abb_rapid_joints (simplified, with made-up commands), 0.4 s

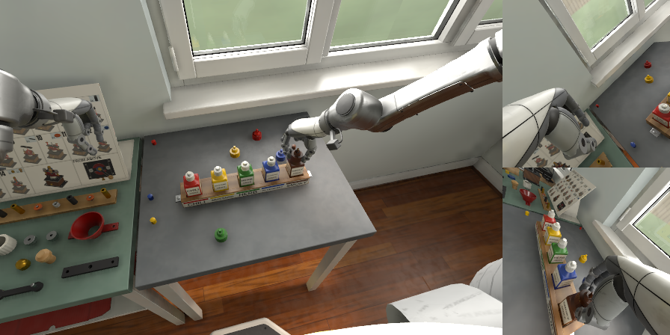R joints 93 70 -134 106 -32 -2 128, 573 -260 109, -1 0 -100, 74 67 0, 27, tips 15 27 134, 26 69 135, 7 71 135, -11 47 60. L joints 107 76 -125 130 41 -40 90, 597 240 251, 0 0 -100, -98 21 0, 13, tips 15 -30 134, 16 -71 135, 7 -47 80, -11 -44 71. Torso joints 714. Base. Head -13 51. Camera 127 -19 657, 61 -14 -78, -23 -97 0
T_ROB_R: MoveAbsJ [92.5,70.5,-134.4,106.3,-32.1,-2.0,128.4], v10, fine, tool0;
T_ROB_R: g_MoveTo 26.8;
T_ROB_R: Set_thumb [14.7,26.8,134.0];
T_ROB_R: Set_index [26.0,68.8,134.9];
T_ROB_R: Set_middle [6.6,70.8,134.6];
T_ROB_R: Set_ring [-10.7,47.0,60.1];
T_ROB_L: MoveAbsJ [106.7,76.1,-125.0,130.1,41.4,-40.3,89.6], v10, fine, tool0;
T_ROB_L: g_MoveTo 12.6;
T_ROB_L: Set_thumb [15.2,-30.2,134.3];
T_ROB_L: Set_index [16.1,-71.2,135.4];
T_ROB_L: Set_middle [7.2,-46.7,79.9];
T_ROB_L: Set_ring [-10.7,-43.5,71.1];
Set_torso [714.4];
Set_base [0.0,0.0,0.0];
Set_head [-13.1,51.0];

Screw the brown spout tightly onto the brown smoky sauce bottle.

T_ROB_R: MoveAbsJ [94.7,62.9,-135.5,126.4,19.1,-55.2,132.8], v300, fine, tool0;
T_ROB_R: g_MoveTo 11.8;
T_ROB_R: Set_thumb [14.7,47.9,128.0];
T_ROB_R: Set_index [23.9,60.6,132.4];
T_ROB_R: Set_middle [6.2,62.6,131.8];
T_ROB_R: Set_ring [-10.7,47.1,60.2];
T_ROB_L: MoveAbsJ [106.8,76.1,-125.0,130.2,41.6,-40.3,89.5], v10, fine, tool0;
T_ROB_L: g_MoveTo 12.8;
T_ROB_L: Set_thumb [15.3,-30.0,134.3];
T_ROB_L: Set_index [16.7,-70.5,135.8];
T_ROB_L: Set_middle [7.1,-46.6,79.9];
T_ROB_L: Set_ring [-10.7,-43.5,70.4];
Set_torso [713.5];
Set_base [-0.1,-0.2,0.0];
